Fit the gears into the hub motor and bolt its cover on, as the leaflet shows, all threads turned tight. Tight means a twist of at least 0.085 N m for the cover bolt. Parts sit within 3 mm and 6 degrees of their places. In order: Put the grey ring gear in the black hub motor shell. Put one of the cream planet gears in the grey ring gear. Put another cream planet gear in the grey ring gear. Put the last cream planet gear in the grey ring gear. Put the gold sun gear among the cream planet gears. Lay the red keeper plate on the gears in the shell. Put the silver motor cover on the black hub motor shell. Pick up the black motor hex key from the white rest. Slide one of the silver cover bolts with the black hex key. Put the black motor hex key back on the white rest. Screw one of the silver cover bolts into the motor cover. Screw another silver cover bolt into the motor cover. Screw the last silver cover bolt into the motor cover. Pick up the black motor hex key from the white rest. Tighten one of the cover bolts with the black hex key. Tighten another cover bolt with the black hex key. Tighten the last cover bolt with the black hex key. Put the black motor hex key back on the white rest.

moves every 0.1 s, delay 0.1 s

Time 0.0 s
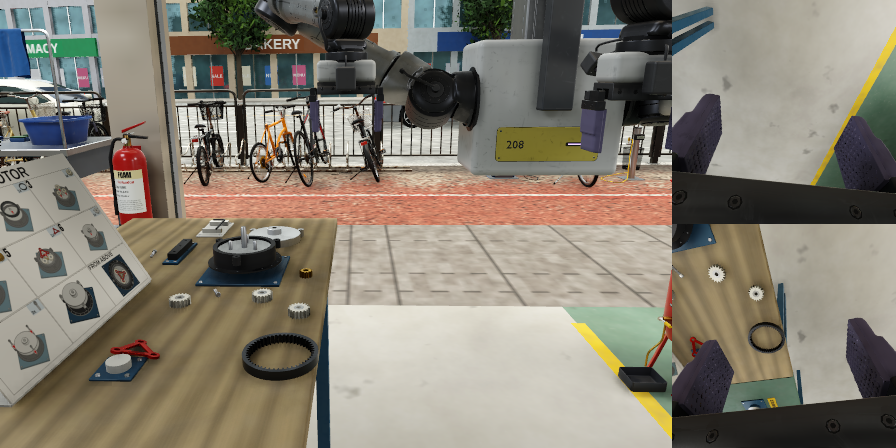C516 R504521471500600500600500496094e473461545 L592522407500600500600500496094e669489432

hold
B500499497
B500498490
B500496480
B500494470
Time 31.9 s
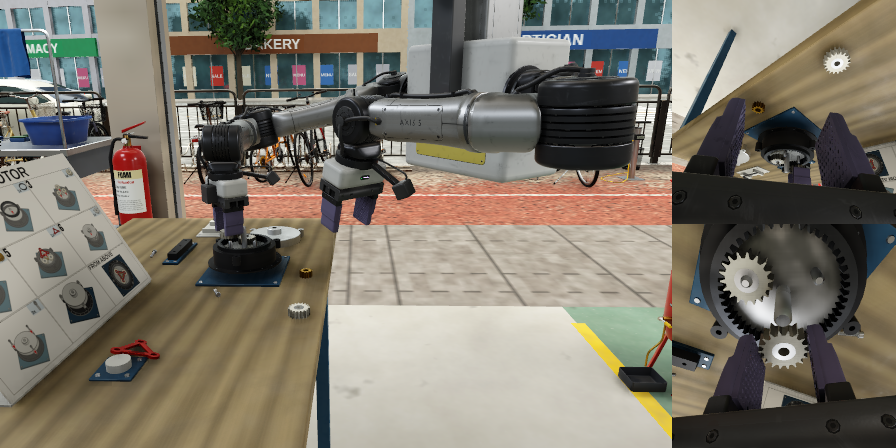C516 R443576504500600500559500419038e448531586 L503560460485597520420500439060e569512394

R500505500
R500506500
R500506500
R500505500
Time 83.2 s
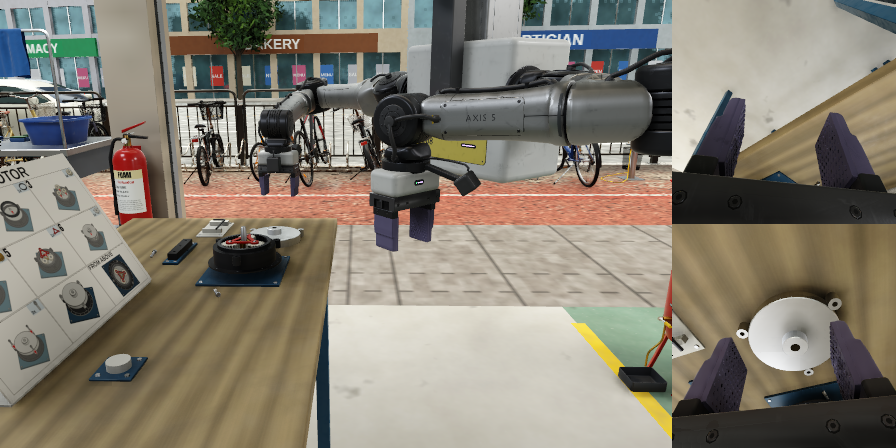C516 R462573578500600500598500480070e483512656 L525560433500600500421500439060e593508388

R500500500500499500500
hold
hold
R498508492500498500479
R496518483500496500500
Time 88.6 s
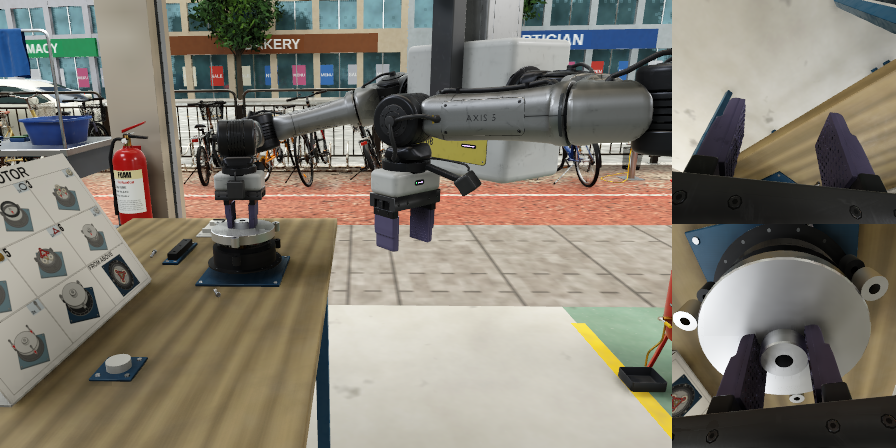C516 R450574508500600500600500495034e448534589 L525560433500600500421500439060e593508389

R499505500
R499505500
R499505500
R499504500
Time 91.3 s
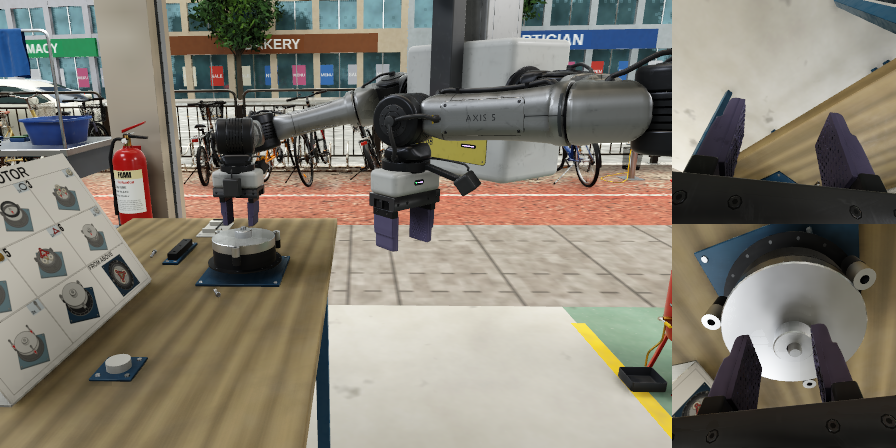C516 R448573510500600500599500484043e448534593 L525560433500600500421500439060e593508389

R489502530500535500500
R488502529500536500500
R488502529500536500500
R488502529500536500500
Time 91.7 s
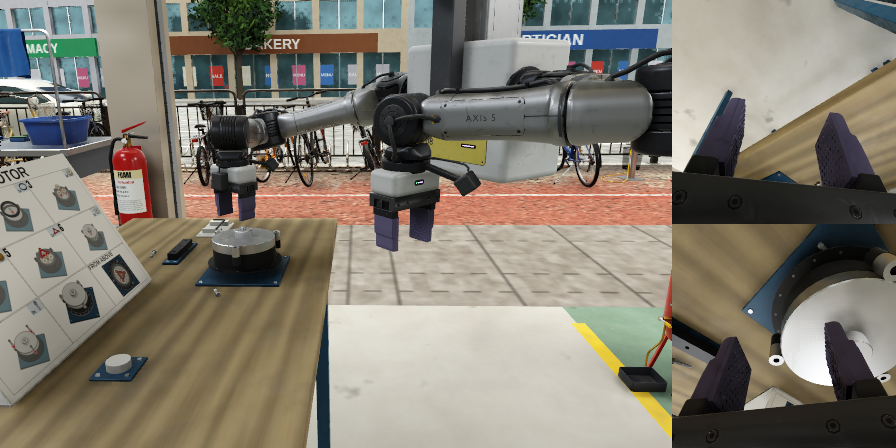C516 R443573524500600500573500432062e451534605 L525560433500600500421500439060e593508388

R488503529500535500500e508494526
R488503529500535500500
R488502529500535500500
R488502529500536500500
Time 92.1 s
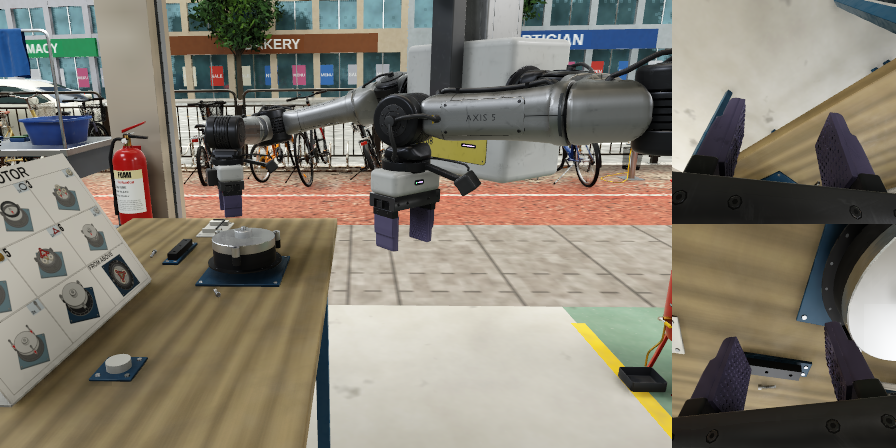C516 R437574537500600500528500404062e455532617 L525560433500600500421500439060e593508388

R488502529500536500500
R488502529500535500500
R488503529500535500500
R488503529500536500500
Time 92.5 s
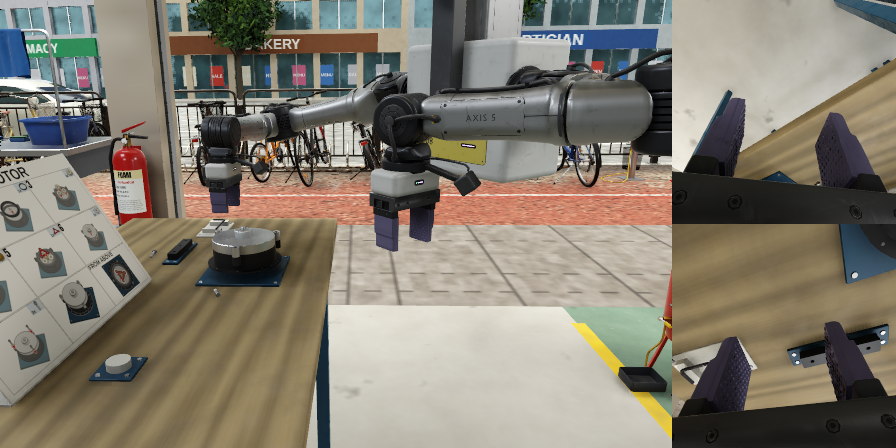C516 R432575550500600500475500403062e459530627 L525560433500600500421500439060e593508388

R488503529500536500500
R488502529500535500500
R488502529500535500500
R488502529500535500500
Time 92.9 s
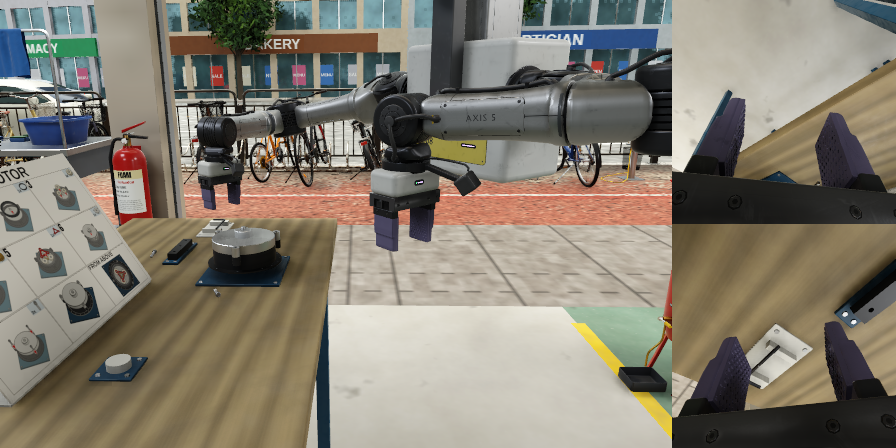C516 R427576562500600500428500430062e464528635 L525560433500600500421500439060e593508388

R488502529500535500500
R488503528500535500500
R489506527500533500500
R492512519500524500500
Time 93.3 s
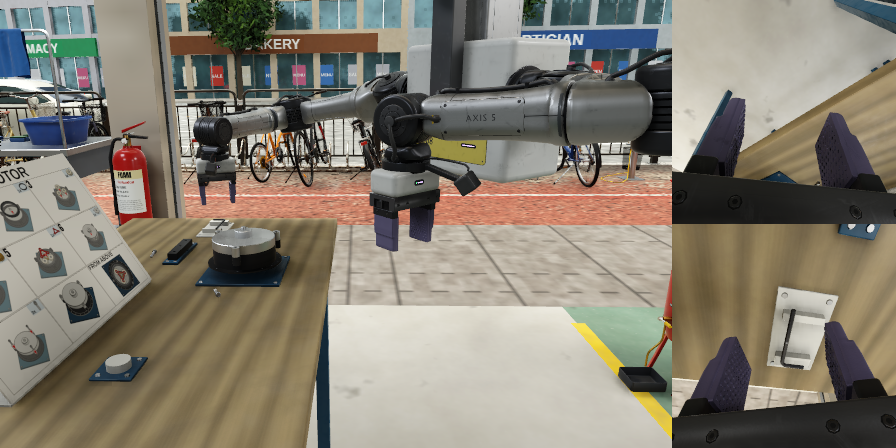C516 R422577573500600500405500470062e469525642 L525560433500600500421500439060e593508388

R496517511500513500500
R498513504500505500500
Re499496500
hold
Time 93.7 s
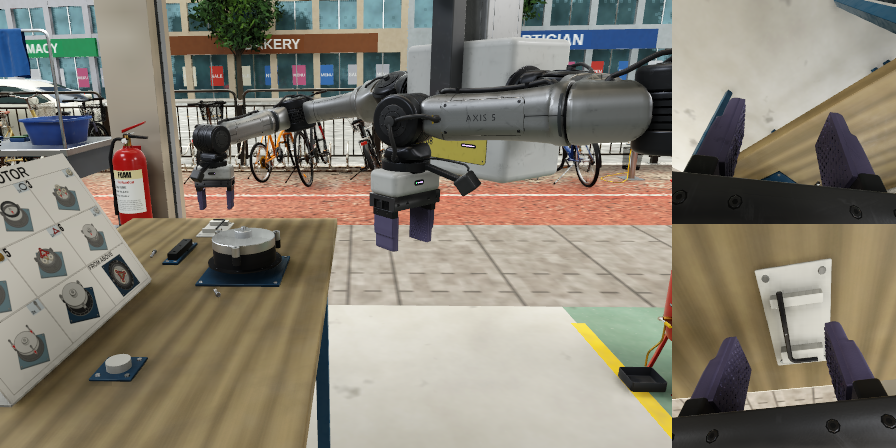C516 R419582581500600500400500501062e470525644 L525560433500600500421500439060e593508388

hold
R501500500
hold
hold
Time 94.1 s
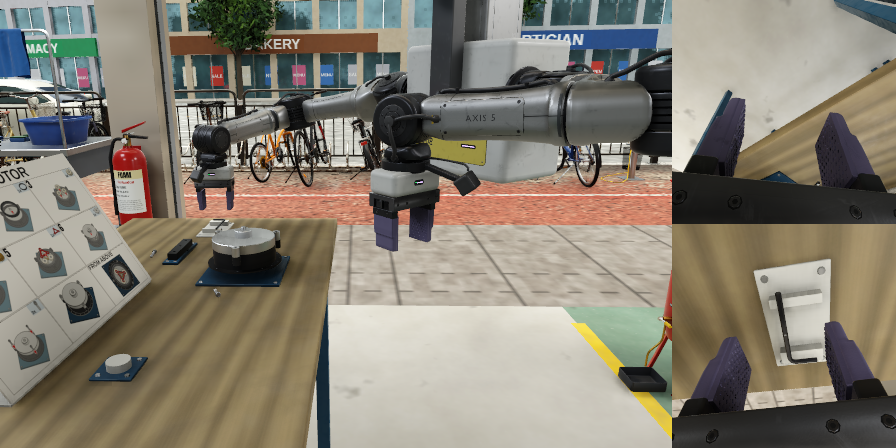C516 R419582581500600500400500501062e470524644 L525560433500600500421500439060e593508389

hold
R500510493500502500460
R500520488500503500460
R500523488500503500460
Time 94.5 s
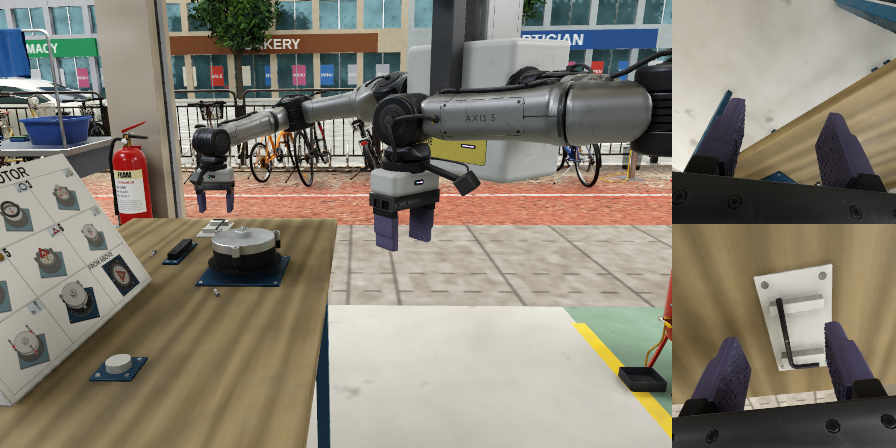C516 R419585579500600500400500503062e470525643 L525560433500600500421500439060e593508388

R500520492
R500517496500501500462
R500514499
R500508500
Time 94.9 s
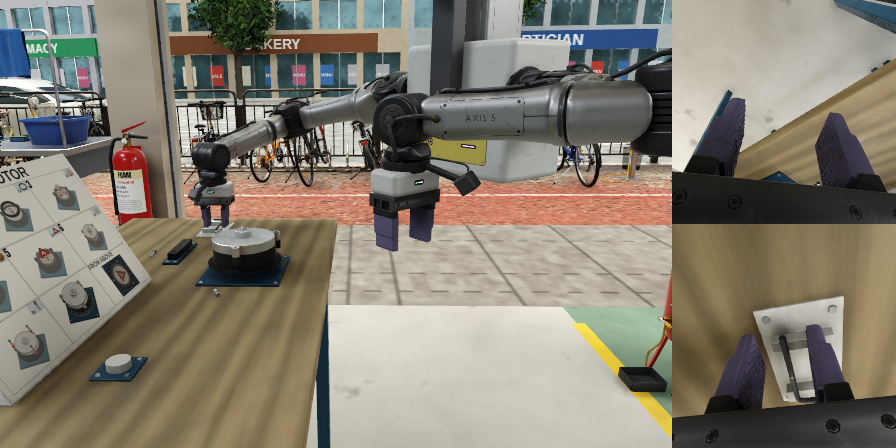C516 R419594576500600500400500505032e468529639 L525560433500600500421500439060e593508389

hold
hold
R500499500500500500483
hold
